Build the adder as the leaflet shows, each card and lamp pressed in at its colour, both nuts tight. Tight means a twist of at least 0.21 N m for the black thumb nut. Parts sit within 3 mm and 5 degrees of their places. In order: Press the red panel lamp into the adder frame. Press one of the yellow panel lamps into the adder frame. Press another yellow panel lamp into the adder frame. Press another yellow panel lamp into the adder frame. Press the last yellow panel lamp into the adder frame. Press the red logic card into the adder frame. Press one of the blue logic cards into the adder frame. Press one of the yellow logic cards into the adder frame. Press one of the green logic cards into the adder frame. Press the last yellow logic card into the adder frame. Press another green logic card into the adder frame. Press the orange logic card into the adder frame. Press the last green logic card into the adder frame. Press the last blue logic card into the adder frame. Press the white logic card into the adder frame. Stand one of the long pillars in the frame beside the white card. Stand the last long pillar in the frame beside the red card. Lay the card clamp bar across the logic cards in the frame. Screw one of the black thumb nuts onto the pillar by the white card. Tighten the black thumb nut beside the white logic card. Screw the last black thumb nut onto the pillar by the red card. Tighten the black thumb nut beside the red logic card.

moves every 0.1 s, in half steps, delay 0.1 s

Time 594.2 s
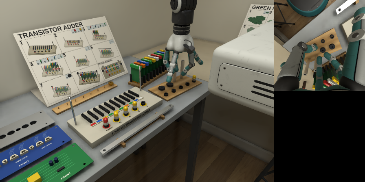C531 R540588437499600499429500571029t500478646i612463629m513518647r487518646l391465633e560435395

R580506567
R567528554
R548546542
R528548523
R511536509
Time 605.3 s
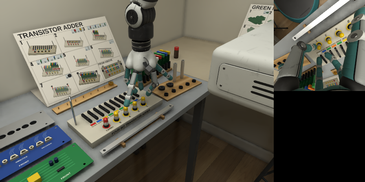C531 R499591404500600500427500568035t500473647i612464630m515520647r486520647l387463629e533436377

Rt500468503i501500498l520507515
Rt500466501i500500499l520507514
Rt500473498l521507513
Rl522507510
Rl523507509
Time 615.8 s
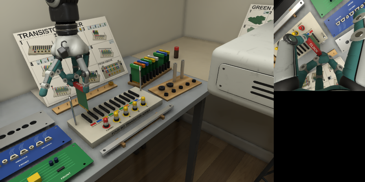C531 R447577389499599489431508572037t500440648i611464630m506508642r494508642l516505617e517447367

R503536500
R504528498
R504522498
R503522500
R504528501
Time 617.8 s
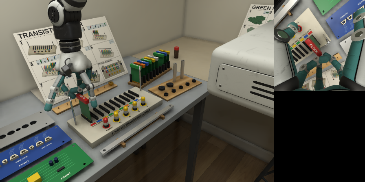C531 R448587389500599488431509572072t500410642i611464630m514517641r487517641l516505617e514451368

Rt500512503m497497503r502498503
Rt500506501m498498502r501499502
Rr500500503
Rm500500502
Rt500501500m500500501
hold
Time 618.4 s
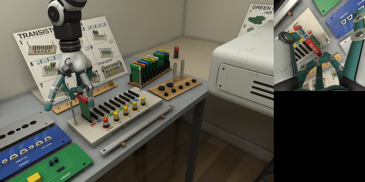C531 R448586389500599488431509572061t500426646i611464630m512517647r488517647l516505617e514451368

R503494500
R503472500
R503446503
R513422516
R525412533500498500500
R540430558502496501500
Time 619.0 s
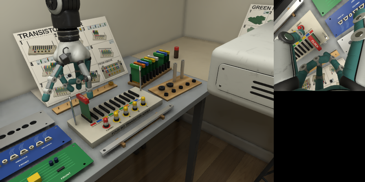C531 R449574391500599489431508572061t500426646i611464630m512517647r488517647l516505617e520443368

R554458580502496501500
R561478590502496501500
R561482593
R561484593503496503500
R561484593503496503500
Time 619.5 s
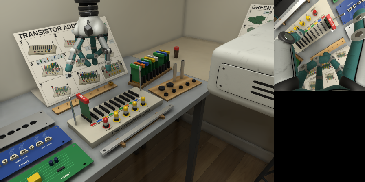C531 R463565413499599490429506570061t500426646i611464630m512517647r488517647l516505617e530438376

R564484593503496503500
R564484593
R562486592502496501500
R561492593503496503500
R561502593503496503500
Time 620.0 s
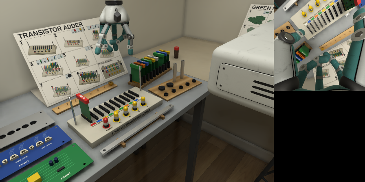C531 R479561438497600491426503567061t500426646i611464630m512517647r488517647l516505617e539438386

R562512592503496503500
R559526589
R554542583503498503500
R542566562
R530580542502498501500
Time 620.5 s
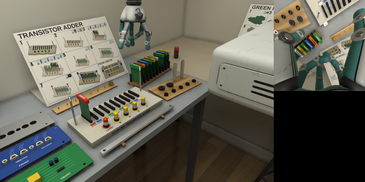C531 R494569461494600493424500565061t500426646i611464630m512517647r488517647l516505617e543447399

R515570520
R505546507
R501520498
hold
R501498498
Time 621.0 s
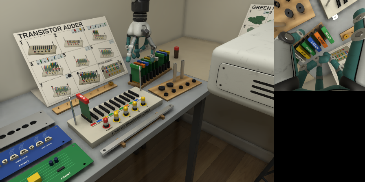C531 R497582465494600493424500564061t500426646i611464630m512517647r488517647l516505617e542453403

hold
hold
hold
R501510498
R500522500500498500500
R500526500
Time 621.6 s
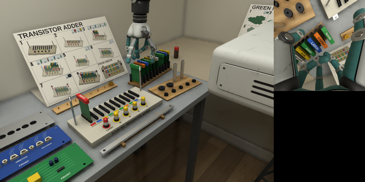C531 R497584465494600493423500564061t500426646i611464630m512517647r488517647l516505617e542454404

R503520500
R504510498
hold
R501498498
hold
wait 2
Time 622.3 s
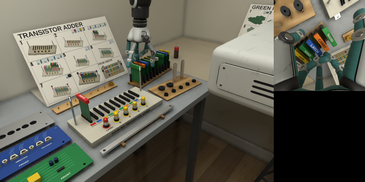C531 R497588465494600493423500564061t500426646i611464630m512517647r488517647l516505617e541457405

Rt500527500m492490497r508489497
Rm488485490r512484490
Rm488484489r512484489
Rt500516498m489484487r512484487
Rt500523497m489484487r511484487
Rm489485486r511485486
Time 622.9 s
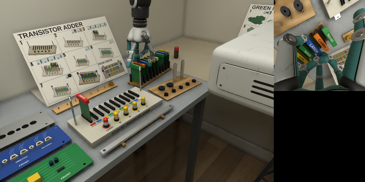C531 R497588465494600493423500564039t500441647i611464630m507509643r493509644l516505617e541457405

hold
Rm489485487r511485487
hold
hold
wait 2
R500496500
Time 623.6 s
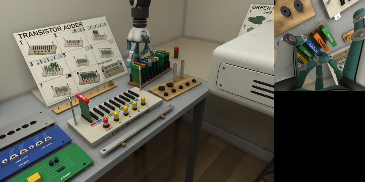C531 R497588465495600493423500564038t500440647i611464630m506508642r493508643l516505617e541457405

hold
hold
hold
R504476498
R505450497
R505422497
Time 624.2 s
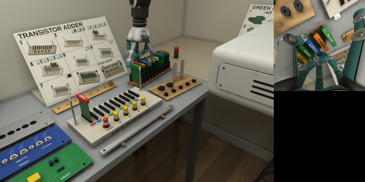C531 R497586465495600493423500564038t500440648i611464630m506508642r493508643l516505617e541456405

R504406495
R503396497
R500400497
R494426488
R486454473
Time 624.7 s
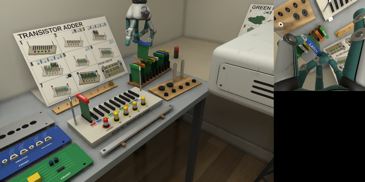C531 R497560464494600494423500564038t500440648i611464630m506508642r494508643l516505617e546441395

R467474445498502499500
R450484418500504497500
R443500405498504496500
R440510402497504497500
R442514404
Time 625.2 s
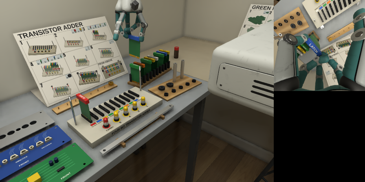C531 R485557446496600493425502566038t500440648i611464630m506508642r494508643l516505617e541436385

R442514404498504499500
R444514403497504497500
R442516404496504499500
R443516405497504500500
R444514403498504499500
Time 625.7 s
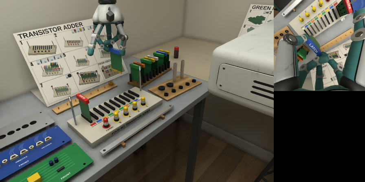C531 R470561423498600491427504568038t500440648i611464630m506508642r494508643l516505617e535436378

R444514403497504497500
R445516406496504499500
R452528417497504500500
R461540430
R477544458
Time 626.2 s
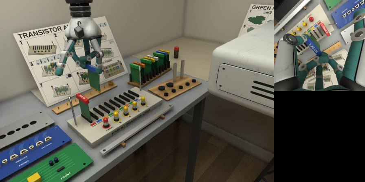C531 R455566398499599490430507571038t500440648i611464630m506508642r494508643l516505617e525438369

R493538484
R501522498
hold
hold
hold
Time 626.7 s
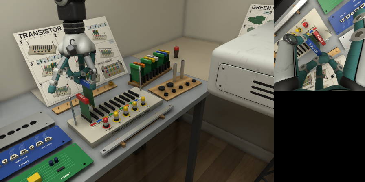C531 R451575393499599489430507571038t500440648i611464630m506508642r494508643l516505617e520443368

hold
R504518501500502497500
R504538501501502496500
R504544501
R503534500
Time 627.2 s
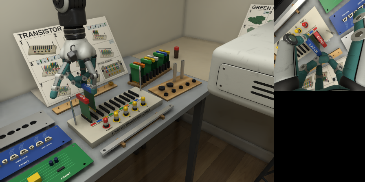C531 R452581393501599490431508572038t500440648i611464630m506508642r494508643l516505617e517447369

R503526500
R503522500
R503524500
R506528499
R506526499
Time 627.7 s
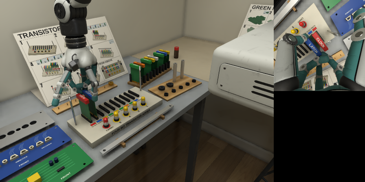C531 R451586393501599489431509572037t500440647i611464630m506507641r494507642l516505617e515450370

R506516499
R506508499
R504502498
R504500498
hold
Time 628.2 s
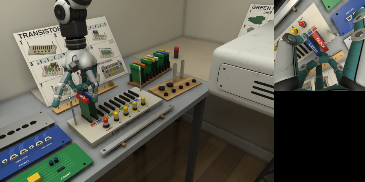C531 R451586393501599489431509572037t500439647i611464630m506507641r494507641l516505617e515450370

R506502499502500501500
hold
Rt500501500m500501498r500501498
Rt500477497m506508500r494508500
Rt500471495
Rt500472494m506508500r494508500
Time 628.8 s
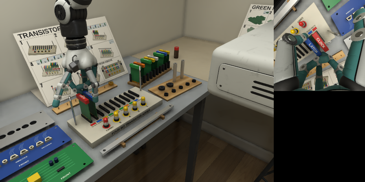C531 R452586393501599489431509572049t500429647i611464630m509510640r492510641l516505617e515450370

Rt500496500m506509503r494509503
Rt500510503m502504504r498504504
Rt500514504m499500504r501500504
Rt500510502
Rm498498502r502498502
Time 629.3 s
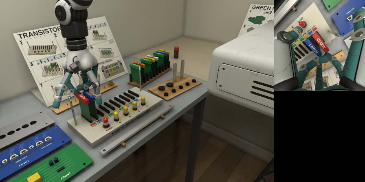C531 R452587393501599490431508572068t500421646i611464630m514518644r486518645l516505617e515450370

hold
Rt500501500
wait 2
R503470500
R505444504
R508434525
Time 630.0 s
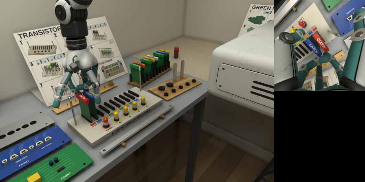C531 R452585393501599489431508572061t500426647i611464630m512516646r488517647l516505617e516449370

R515446551502498501500
R521466582502496501500
R529486601502496504500
R537498607502496504500
R542498606502494504500
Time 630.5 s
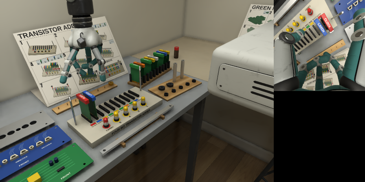C531 R457574412499600491429506570061t500426647i611464630m512516646r488516647l516505617e524445378

R546498605503494503500
R552498601503494503500
R557498598503496505500
R561498596503496505500
R565498594503496503500
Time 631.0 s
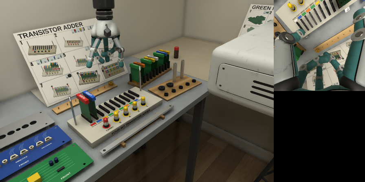C531 R470574439496600492425502566061t500426647i611464630m512516646r488516647l516505617e531447390

R571498591503496503500
R577498586
R580496583
R582498580
R582500574
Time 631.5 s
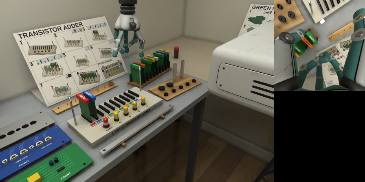C531 R487573460494600493424500565061t500426647i611464630m512516646r488516647l516505617e539449398

R575516560
R562532545
R537540525
R515538510
R503522500
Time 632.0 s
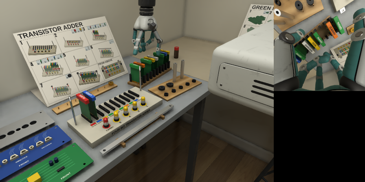C531 R505579474494600493424500565061t500426647i611464630m512516646r488516647l516505617e546455407

hold
hold
R501498498
hold
hold
hold
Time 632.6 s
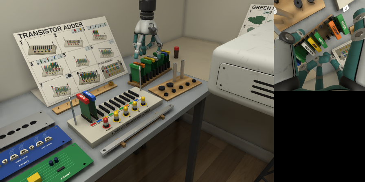C531 R505582475495600494424500565061t500426647i611464630m512516646r488516647l516505617e546457408

R502510501500498500500
R502522501
R502526501
R500518500
R500508500
R501502498
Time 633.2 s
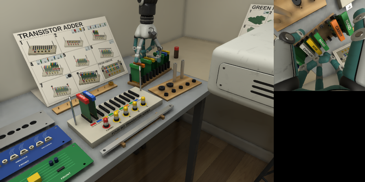C531 R505587475495600494423500564061t500426647i611464630m512516646r488516647l516505617e545460409

hold
hold
Rt500527500m492489496r508489497
Rm489485490r512484489
Rm489485489r512484488
Rt500517498m489484487r511484487
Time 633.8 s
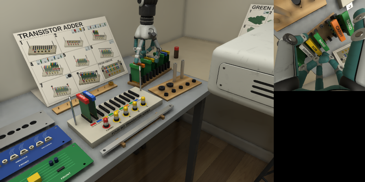C531 R505588475495600494423500564040t500441648i611464630m508510644r493510645l516505617e545460409

Rt500527495m488485487r511484487
Rt500537490m488486486r511485486
hold
Rt500536491m489485486r511484486
Rt500534492
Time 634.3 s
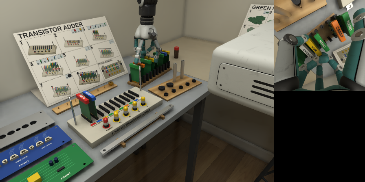C531 R505588475495600494423500564038t500443647i611464630m506511642r493511643l516505617e545460409

hold
hold
R503476497
R505452497
R505424497
R504406495
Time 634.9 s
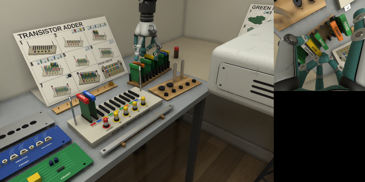C531 R505581475495600494423500564038t500443647i611464630m506511642r494511643l516505617e546454407

R499398494
R494404488
R479426462498502499500
R462450433
R448476412497502497500
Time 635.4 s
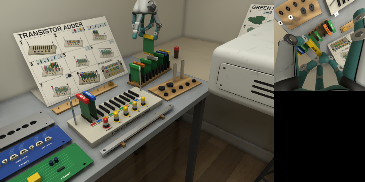C531 R502559469495600494424500565038t500443647i611464630m506511643r494511643l516505617e548441396

R443494405497504497500
R442506404
R443512402498504499500
R443516402497504497500
R444516403496504499500
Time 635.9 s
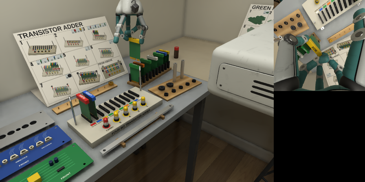C531 R486559444497600492426503567038t500443647i611464630m506511643r494511643l516505617e541436385

R443516405
R444514403498504499500
R444516403498504499500
R444516403496504499500
R444516403
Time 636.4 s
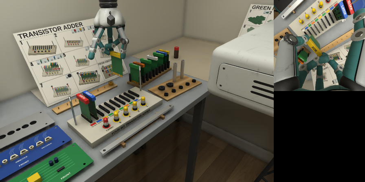C531 R470564419498600491428505569038t500443647i611464630m506511643r494511643l516505617e532436376

R448516406498502499500
R454520417498502499500
R463526434497502500500
R479532462497502500500
R494534485
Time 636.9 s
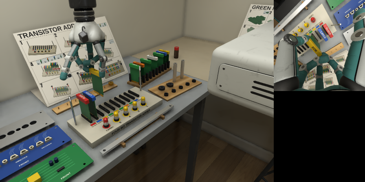C531 R457570397499599489430507571038t500443647i611464630m506511643r494511643l516505617e524440369

R504522498
R504506501
hold
hold
hold
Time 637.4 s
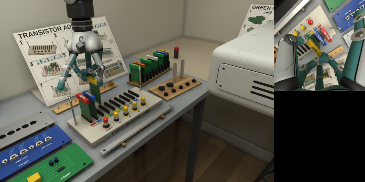C531 R456574397499599489430508571038t500443647i611464630m506511643r494511643l516505617e523441370

R501514498506500499500
R501530498510498500500
R503540497508498499500
R503538500
R503532500
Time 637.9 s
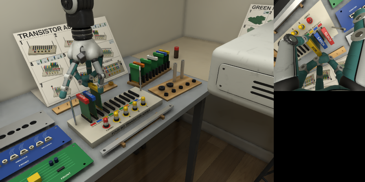C531 R456582396500600494429505571038t500443647i611464630m506511643r494511643l516505617e519445370

R504524501
R503522500
R503528500
R503526500
hold
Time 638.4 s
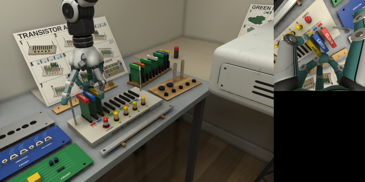C531 R456586397501600493430505571038t500442647i611464630m506510641r494510642l516505617e517448371

R506508499
R506502499
R506502499
hold
hold
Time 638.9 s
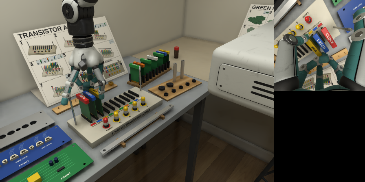C531 R456585397501600493430505571038t500443647i611464630m506510642r494510643l516505617e518447371

Rt500489501m506508500r494508500
Rt500471496
Rt500464492m506507499
Rt500472493m507509500r493509500
Rt500501500m503503503r497503502
Rt500514505m499499504r499500504
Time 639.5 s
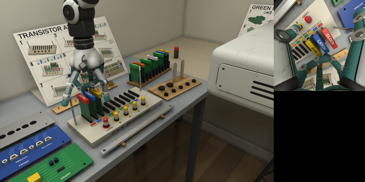C531 R456586397500600494430505571076t500408641i611464630m513519641r487519642l516505617e518447371

Rt500516505m496494502r503496502
Rm498496502r502497502
Rt500504501m500499502
hold
Rr500499501
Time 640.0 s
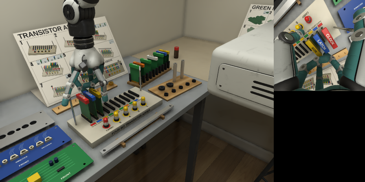C531 R456586397500600494430505571062t500426647i611464630m512517646r488517646l516505617e518447371

Rt500501500
R503494500
R503472500
R503450503
R508440509
R516446521
R528460548500498503500
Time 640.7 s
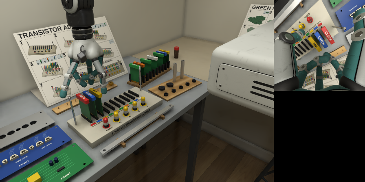C531 R457576398500600494430504571061t500426647i611464630m512517646r488516647l516505617e523441370

R540474574500496503500
R549482592500496503500
R553484597500496503500
R553484597500496503500
R553482597500496503500
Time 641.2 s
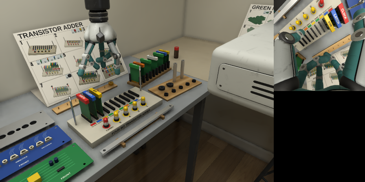C531 R468570419497600494427502568061t500426647i611464630m512517646r488516647l516505617e531439379

R554484595500496503500
R556488597502496501500
R553498597502496501500
R551516593500496503500
R544542579500496503500
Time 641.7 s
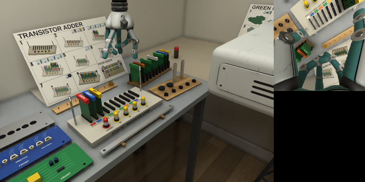C531 R482568445495600493424501566061t500426647i611464630m512517646r488516647l516505617e538443391

R536564560
R520562532
R508544512
R503520503
hold
